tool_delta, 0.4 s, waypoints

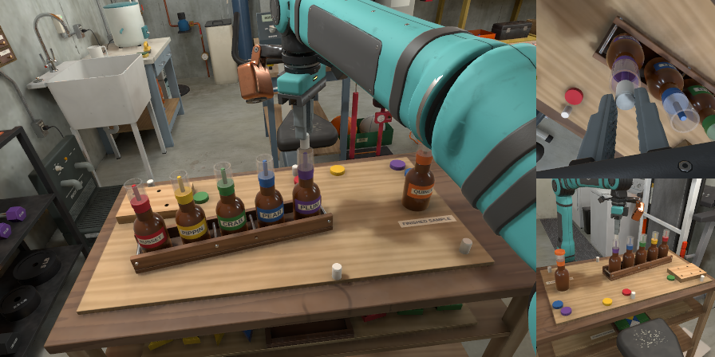R 47 298 601, 0 100 0, -50 0 -86, 18. Camera 553, -5 56 83, 100 8 0

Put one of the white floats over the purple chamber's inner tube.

R500500506500500500497
